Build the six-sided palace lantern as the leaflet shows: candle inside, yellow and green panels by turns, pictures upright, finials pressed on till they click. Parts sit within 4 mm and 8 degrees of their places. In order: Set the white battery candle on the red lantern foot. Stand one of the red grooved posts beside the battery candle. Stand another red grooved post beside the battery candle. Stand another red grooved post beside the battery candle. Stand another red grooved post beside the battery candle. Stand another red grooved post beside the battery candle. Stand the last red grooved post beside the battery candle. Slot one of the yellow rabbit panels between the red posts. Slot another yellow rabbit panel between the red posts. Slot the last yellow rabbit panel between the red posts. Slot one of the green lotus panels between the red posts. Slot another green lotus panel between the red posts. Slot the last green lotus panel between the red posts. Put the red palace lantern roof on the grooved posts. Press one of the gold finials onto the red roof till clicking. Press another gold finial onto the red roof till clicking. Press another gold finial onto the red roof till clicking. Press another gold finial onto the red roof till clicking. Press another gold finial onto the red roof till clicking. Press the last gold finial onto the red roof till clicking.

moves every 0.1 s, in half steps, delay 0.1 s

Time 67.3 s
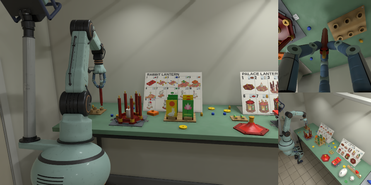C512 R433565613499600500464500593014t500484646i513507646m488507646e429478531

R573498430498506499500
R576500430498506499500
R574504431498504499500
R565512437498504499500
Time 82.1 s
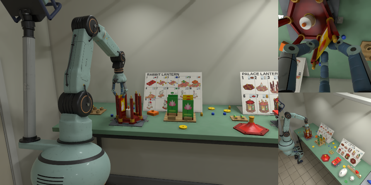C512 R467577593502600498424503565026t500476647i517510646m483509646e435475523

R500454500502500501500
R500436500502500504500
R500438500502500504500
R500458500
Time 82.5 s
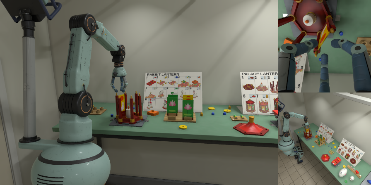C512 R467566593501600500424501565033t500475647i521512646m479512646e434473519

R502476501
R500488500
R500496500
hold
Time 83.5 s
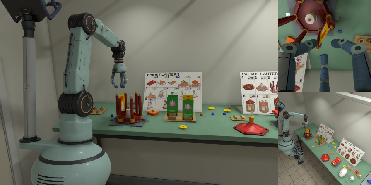C512 R467561593500600500424500565033t500475647i521512646m479512646e434472517

B502483500
B502479500
B502476500
B503473500
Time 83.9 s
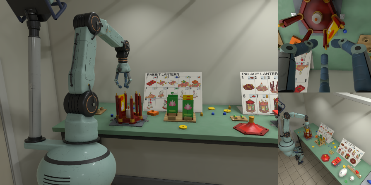C512 R475561592500600500424500565033t500475647i521512646m479512646e441472516

B503471500
B503468500
B503467500
B504465500
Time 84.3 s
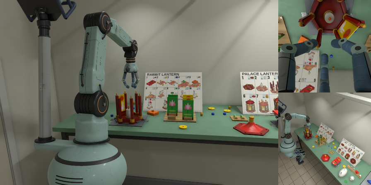C512 R489561590500600500424500565033t500475647i521512646m479512646e457472514

B504463500
B504462500
B504462500
B504462500
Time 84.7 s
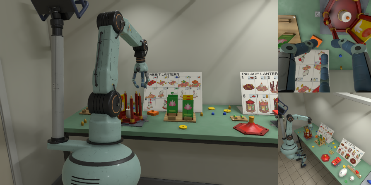C512 R504561588500600500424500565033t500475647i521512646m479512646e470472512

B504462500
B504462500
B503463500
B503465501
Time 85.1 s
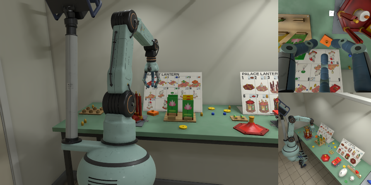C512 R520561585500600500424500565033t500475647i521512646m479512646e486472510

B503468501
B503470500
B503472499
B503475500
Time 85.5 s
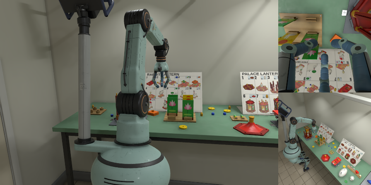C512 R534561583500600500424500565033t500475647i521512646m479512646e501472508

B503478500
B502481500
B501484500
B501488500
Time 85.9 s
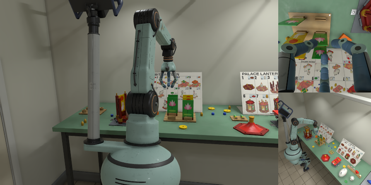C512 R544561582500600500424500565033t500475647i521512646m479512646e511472507

B501492500
hold
hold
hold
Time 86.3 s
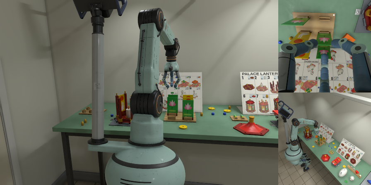C512 R548562581500600500424500565033t500475647i521512646m479512646e515472506

hold
hold
R509504502500506500500
R518510504500514500500
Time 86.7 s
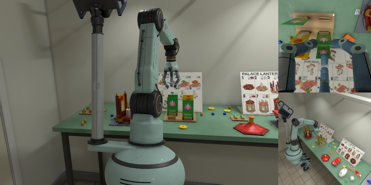C512 R548561581500600500424500565033t500475647i521512646m479512646e514472506

R526516505500522500500
R531518509500530500500
R531518509500534500500
R528516507500534500500
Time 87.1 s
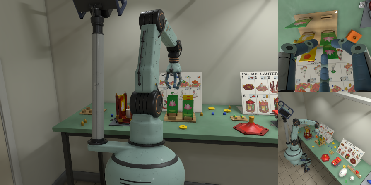C512 R554565583500600500438500579033t500475647i521512646m479512646e517474510

R525516504501534498500
R525514504501536498500
R523514506500534500500
R525514507500534500500
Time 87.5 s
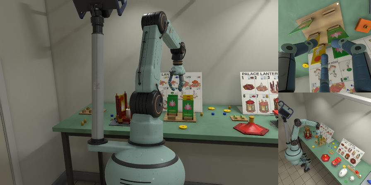C512 R560568584500600500461500592033t500475647i521512646m479512646e520476514

R525514507498534499500
R525514504498534499500
R523514506501534498500
R525516507501534498500
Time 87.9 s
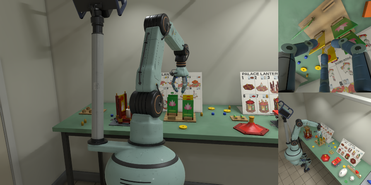C512 R564571585500600499483501599033t500475647i521512646m479512646e522477516

R529518505500536500500
R531518506500534500500
R529516508500528500500
R525514507500518500500
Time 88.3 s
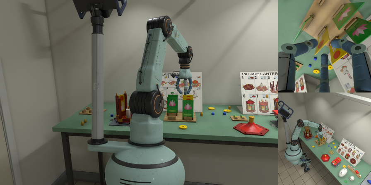C512 R571575586500600499510501600033t500475647i521512646m479512646e526480520

R518510504501510498500
R509506502
hold
hold
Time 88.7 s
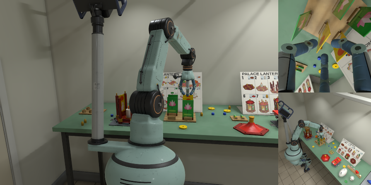C512 R575577587500600500519500598033t500475647i521512646m479512646e528482522

R500500500
hold
Rt500505500i497498500m504498500
R503508500500502500500
R506518499499504502500t500505500i496498500
R506526499499504502500t500505500i496498500m504498500
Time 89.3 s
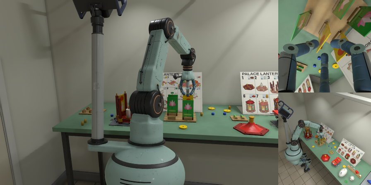C512 R575578587500600500519500598026t500479647i519511646m482510646e529482523

R504530498t500505500
R501524498t500505500i496498500m504498500
R500516500t500505500i496498500m504498500
R500508500t500505500i496498500m504498500
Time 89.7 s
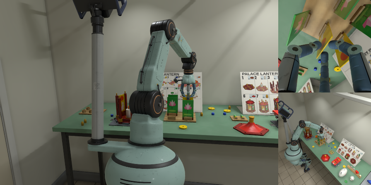C512 R576583587500600499521501598018t500485647i515509646m485509646e530483524

Rt500505500i496498500m504498500
Rt500505500i496498500m504498500
Rt500505500i496498500m504497500
Rt500500499i496497500m500499500
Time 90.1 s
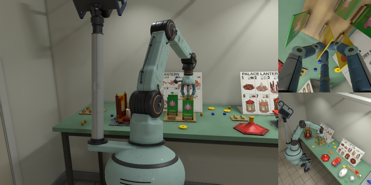C512 R576584587500600500521500598008t500490647i511507647m489507647e530484524

Ri496496500
Rt500499499i495496499
Rt500502499i498498498m502499499
R500490500t500508497i493495495m509495496
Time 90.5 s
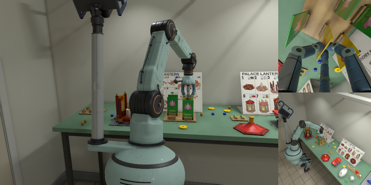C512 R576584587500600500521500598006t500489647i507505647m490506647e530484524

R500474500t500513494i487492491m515492492
R500448500t500515492i484489488m516490489
R499424502
R491406498500502500500m515490490
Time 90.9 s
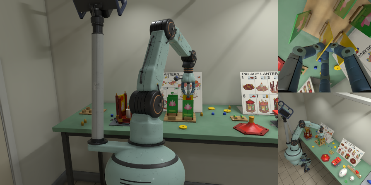C512 R576578587500600500521500598000t500491646i505505646m494505645e529482523

R481400495
R463404492500500500500i485490489
R449412490
R430434486
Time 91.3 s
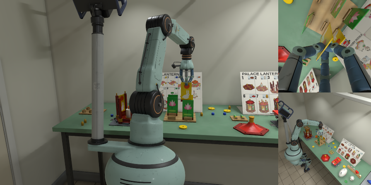C512 R571557586500600500521500598000t500491646i505504645m494504645e523477516

R412452482
R405468479
R400478478
R398482478
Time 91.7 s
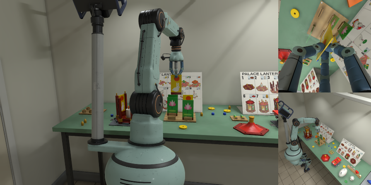C512 R553546582501600500521500598000t500491646i505504645m494504645e515472505

R398482478
R399482479
R399482479
R399482479
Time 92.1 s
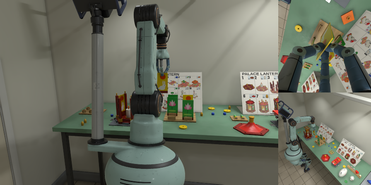C512 R531542578501600500521500598000t500491646i505504645m494504645e510469494

R399482479
R398486478
R399492479499500502500
R395496478
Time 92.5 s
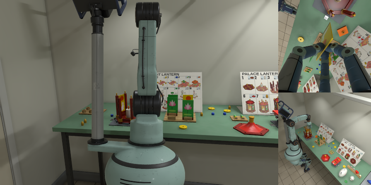C512 R509538573501600500521500598000t500491646i505504645m494504645e510468487

R398502478
R404504480
R414506483
R436506488
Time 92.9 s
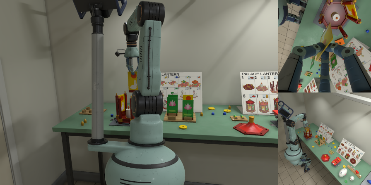C512 R487538569501600500521500598000t500491646i505504645m494504645e513469486

R453504491
R472502496
R487500497
R496500499
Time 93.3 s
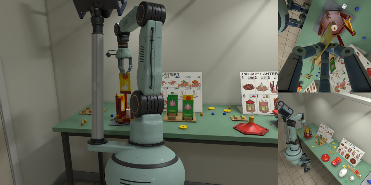C512 R476538567500600500521500598000t500491646i505504645m494504645e513469489

hold
hold
R500502500
R500504497
R499506494
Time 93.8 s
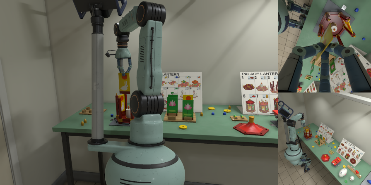C512 R476538566500600500521500598000t500491646i505504645m494504645e513469489

R499506492
R501506493
R501506496
R498508499
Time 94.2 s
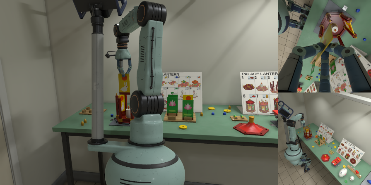C512 R476540565500600500521500598000t500491646i505504645m494504645e514469488

R500510500
R500510500
R500510500
R500510500
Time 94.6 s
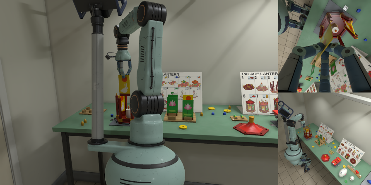C512 R476542565500600500521500598000t500491646i505504645m494504645e514469488

R500510500
R500510500
R500510500
R500510500
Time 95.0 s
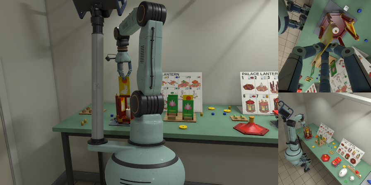C512 R476544565500600500521500598000t500491646i505504645m494504645e514469488

R500512500
R500512500
R500510500
R500506500
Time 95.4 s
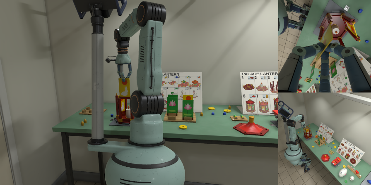C512 R476547565500600500521500598000t500491646i505504645m494504645e513469489

hold
hold
R500510503498500499500
R500522503496500499500
